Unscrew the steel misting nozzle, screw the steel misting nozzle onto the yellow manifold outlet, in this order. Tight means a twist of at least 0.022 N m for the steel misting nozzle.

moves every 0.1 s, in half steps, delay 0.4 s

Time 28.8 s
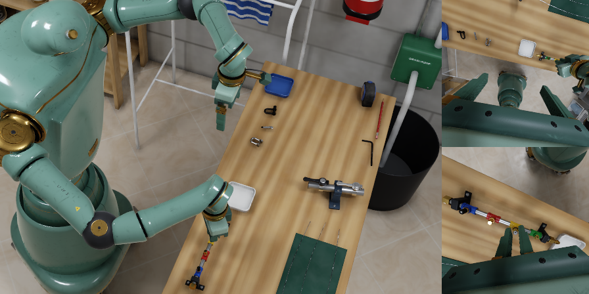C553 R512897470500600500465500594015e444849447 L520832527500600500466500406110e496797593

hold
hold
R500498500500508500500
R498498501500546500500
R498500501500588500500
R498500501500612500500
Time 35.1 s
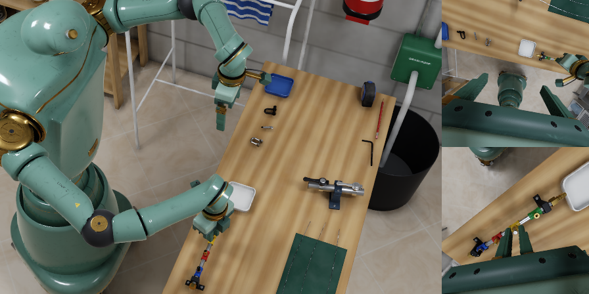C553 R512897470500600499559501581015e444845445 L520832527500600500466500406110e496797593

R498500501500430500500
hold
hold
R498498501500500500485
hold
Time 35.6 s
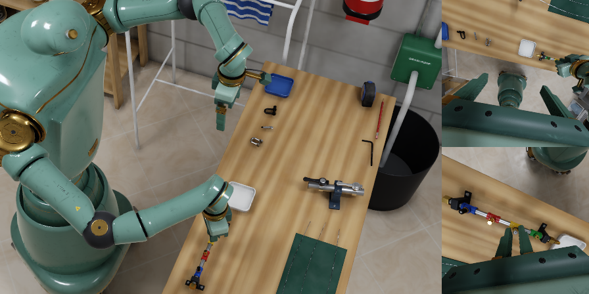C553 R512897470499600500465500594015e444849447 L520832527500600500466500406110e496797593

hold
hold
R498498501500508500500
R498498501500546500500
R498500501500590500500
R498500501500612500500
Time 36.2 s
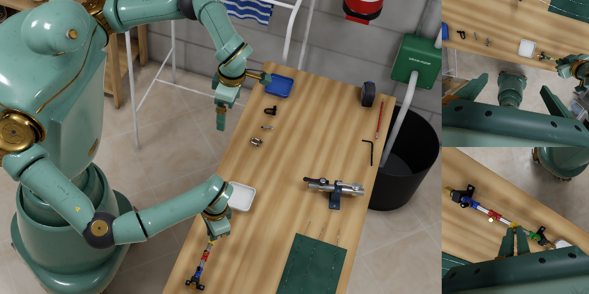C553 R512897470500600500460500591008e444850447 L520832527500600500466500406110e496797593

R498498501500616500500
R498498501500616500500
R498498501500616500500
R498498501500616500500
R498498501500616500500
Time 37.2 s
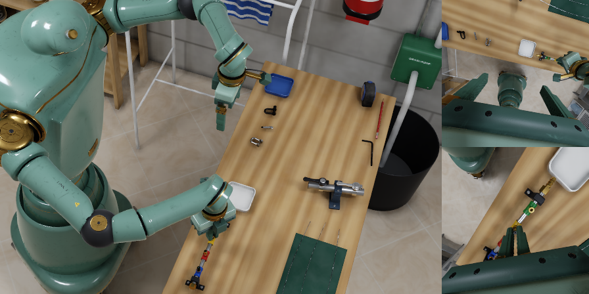C553 R512897470500600499592500540008e444843445 L520832527500600500466500406110e496797593

R498498501500618500500
R498498501500616500500
R498498501500616500500
R498498501500616500500
R498498501502618499500
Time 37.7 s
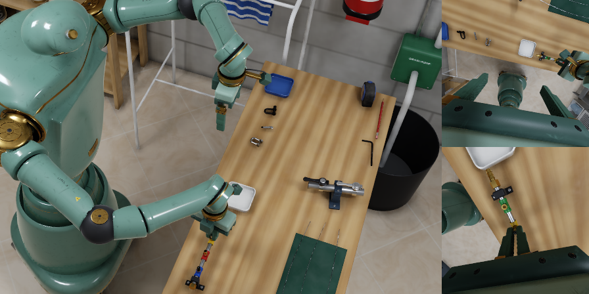C553 R512897470500600499581500441008e445837444 L520832527500600500466500406110e496797593

R498498501500616500500
R498498501500616500500e503472503
R498498501500616500500
R498498501500616500500
R498498501500616500500
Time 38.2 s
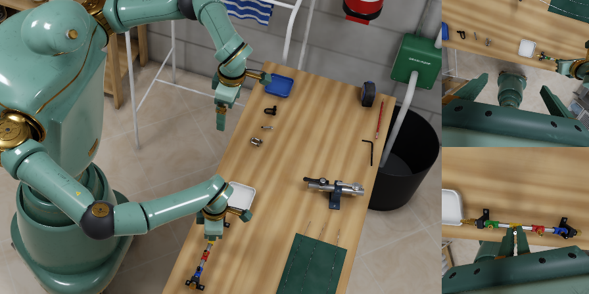C553 R512897470500600499489499401008e445832444 L520832527500600500466500406110e496797593

R498498501500616500500
R498500501500616500500
R498500501500610500514
R498498501499570498507
R500498500499528498500
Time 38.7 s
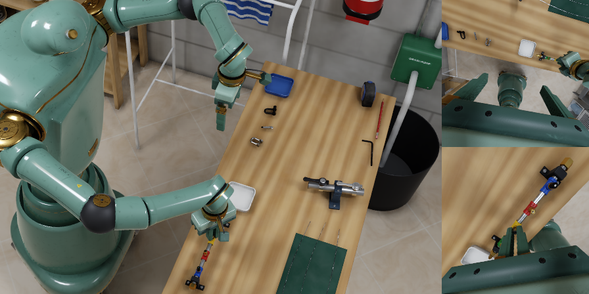C553 R512897470499600499409499459008e446826445 L520832527500600500466500406110e496797593

hold
hold
hold
R498498501500452500500
R498498501500406500500
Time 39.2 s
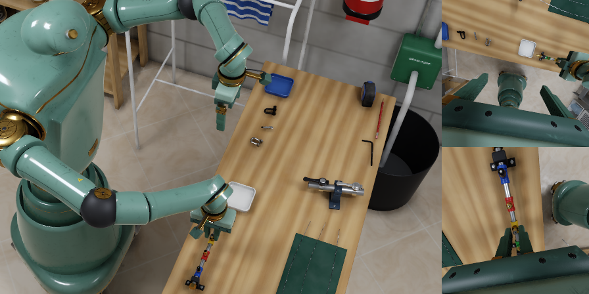C553 R512897470500600499405500531015e446822446 L520832527500600500466500406110e496797593

R500498500500386500500e498518496
R500500500500384500500
R499500503500384500500
R498500501498384501500
R498498501498384501500
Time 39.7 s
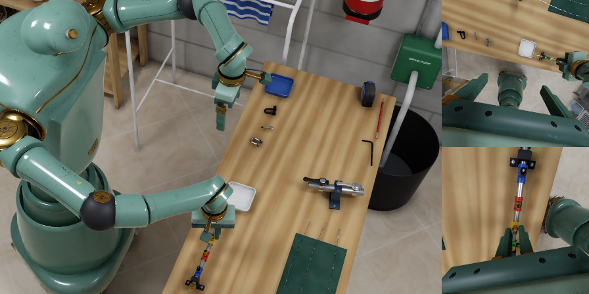C553 R512897470500600500401500490015e446824445 L520832527500600500466500406110e496797593

R500498500500382500500
R498500501500382500500
R499500498500384500500
R498498501500384500500
R498500501500384500500
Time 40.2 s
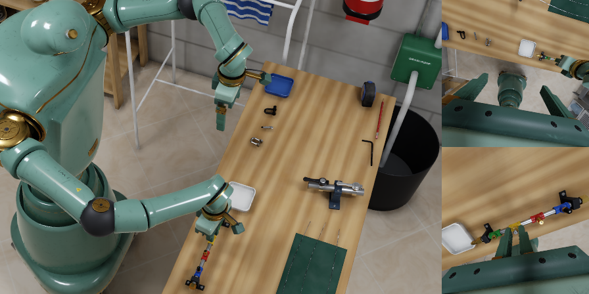C553 R512897470500600499459499409015e445830444 L520832527500600500466500406110e496797593

R498500501500384500500
R500500500499384498500e500514500
R500498500499384498500
R500498500499384498500
R498498501500384500500
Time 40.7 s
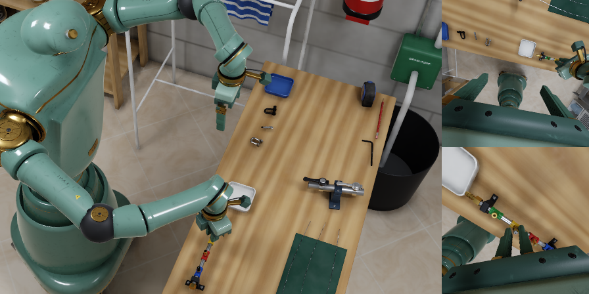C553 R512897470500600500550500413015e445836444 L520832527500600500466500406110e496797593

R498500501498382501500
R498500501498382501500
R498500501500384500500
R500498500500384500500
R500498500499384498500
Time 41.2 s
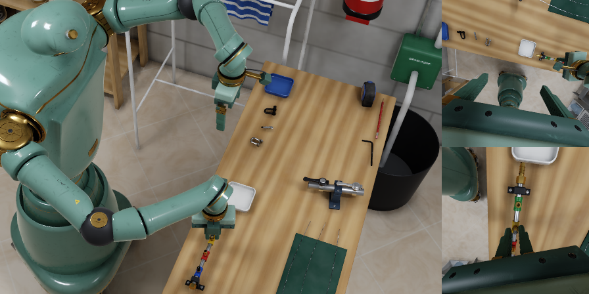C553 R512897470500600500599500510015e444841444 L520832527500600500466500406110e496797593

R499500503499384498500
R498500501500390500500
R498500501500430500500
R500498500500474500500
hold
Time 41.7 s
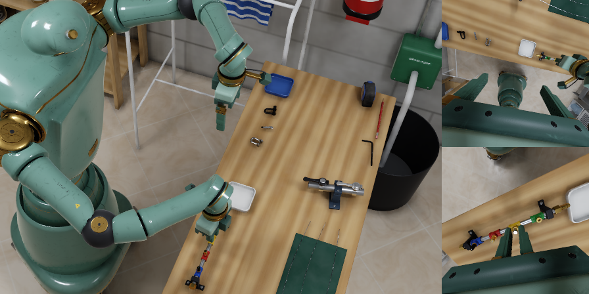C553 R512897470500600499541501591015e444846446 L520832527500600500466500406110e496797593

R498498501500500500485
hold
hold
hold
R498500501500508500500
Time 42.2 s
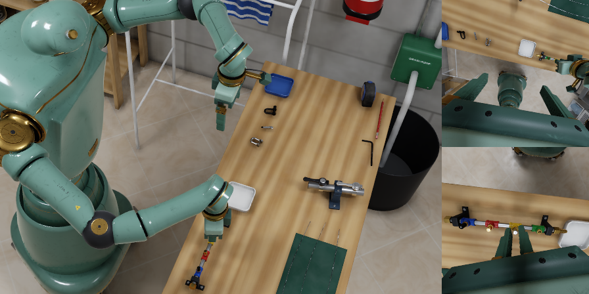C553 R512897470500600499500501600012e444848446 L520832527500600500466500406110e496797593

R498500501500544500500
R498500501500584500500
R498500501500606500500
R498500501500610500500
R498500501500610500500
R498500501500610500500
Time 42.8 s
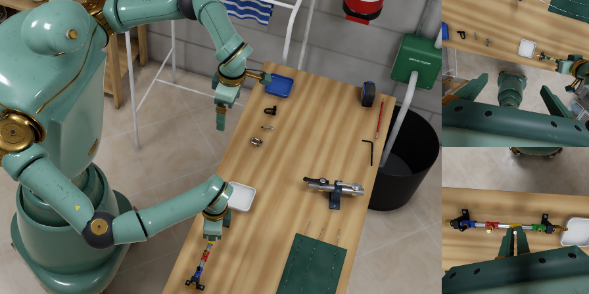C553 R512897470500600500513500599008e444848446 L520832527500600500466500406110e496797593

R498500501500610500500
R498500501501610502500
R498500501501612502500
R498500501500612500500e503474497
R498500501500610500500
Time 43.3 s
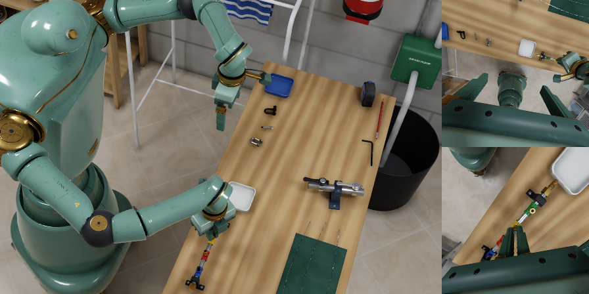C553 R512897470500600499589500546008e444843445 L520832527500600500466500406110e496797593

R498500501500610500500
R498500501500610500500
R498500501500610500500
R498500501500610500500
R498498501502610499500
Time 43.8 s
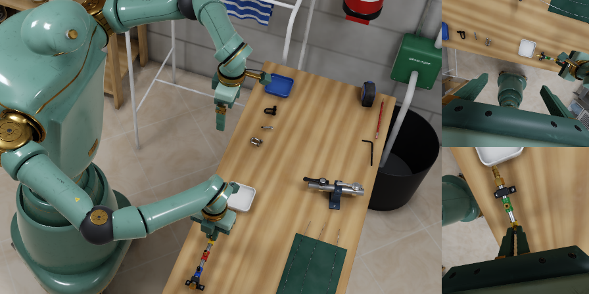C553 R512897470500600499587500450008e444838444 L520832527500600500466500406110e496797593

R498500501502610499500
R500500500500610500500
R500498500500610500500
R500498500500610500500
R498498501500610500500
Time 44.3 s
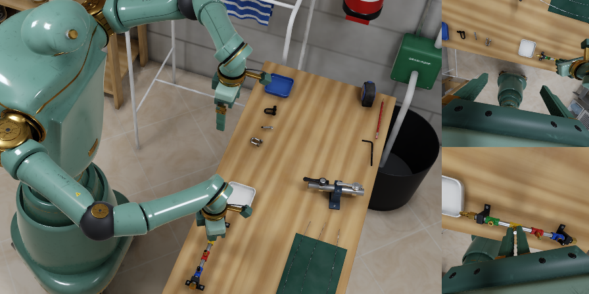C553 R512897470500600499506499400008e445833444 L520832527500600500466500406110e496797593

R498498501500612500500e504472505
R498498501500612500500
R500498500500606500500
R500498500500588500500
R500498500499566498500
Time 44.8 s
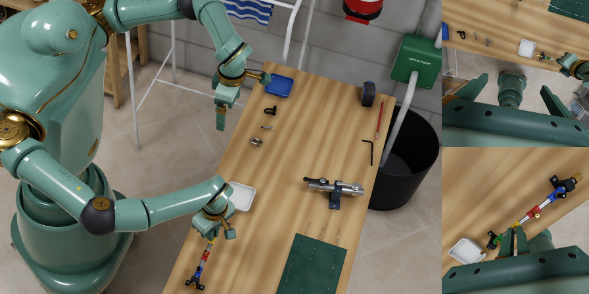C553 R512897470500600499420499440008e446828445 L520832527500600500466500406110e496797593

R500498500499542498500
R498498501500522500500
R498498501500510500500
hold
hold
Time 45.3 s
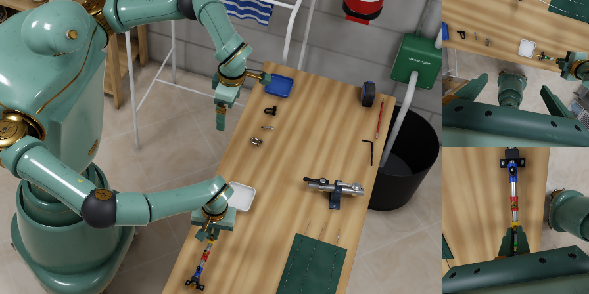C553 R512897470500600499402500520008e447823446 L520832527500600500466500406110e496797593

R498498501500500500515
R498498501500500500511
hold
hold
R500498500500500500503
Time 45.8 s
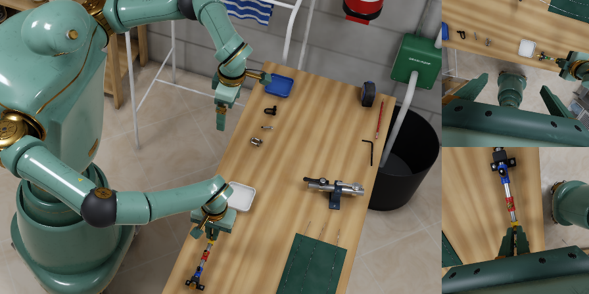C553 R512897470500600499405500530008e447822446 L520832527500600500466500406110e496797593

R500488500500498500500
R498474501500494500516
R494452502500482500500
R487434505500470500526
R470422510500464500500
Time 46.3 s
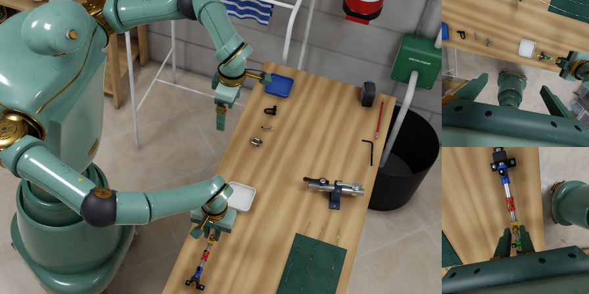C553 R512897470500600499405500530019e447822446 L520832527500600500466500406110e496797593

R453422517500464500500
R447438518501468502500
R451458518501474502500
R470478512501486502500
hold
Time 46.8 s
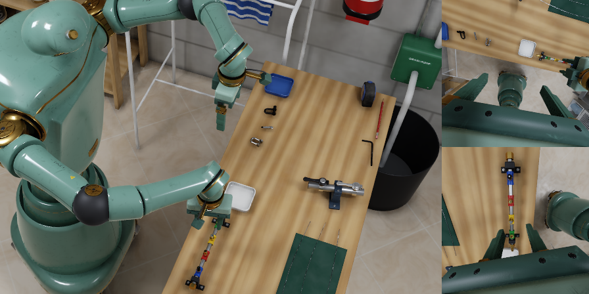C553 R509884471500600499401500512045e443815443 L520832527500600500466500406110e496797593

hold
hold
hold
hold
hold
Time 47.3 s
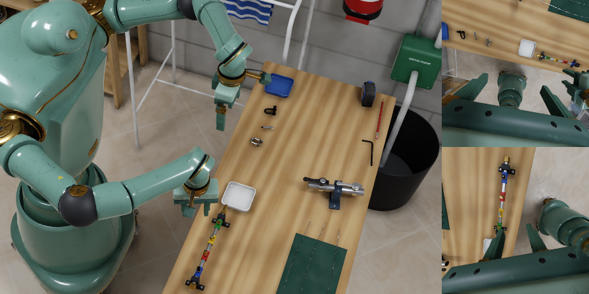C553 R500874474500600500400500494045e437810439 L520832527500600500466500406110e496797593

hold
hold
hold
hold
hold
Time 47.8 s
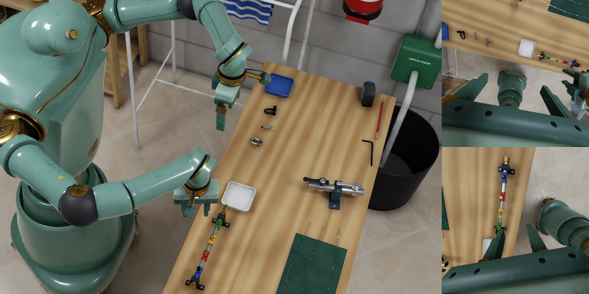C553 R500875474500600500400500494045e438810439 L520832527500600500466500406110e496797593

hold
hold
hold
hold
hold
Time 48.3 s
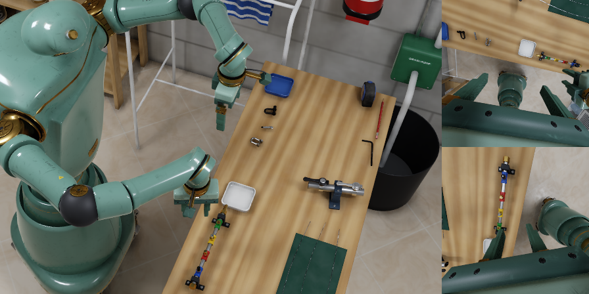C553 R500875474500600500400500494045e438810439 L520832527500600500466500406110e496797593

done
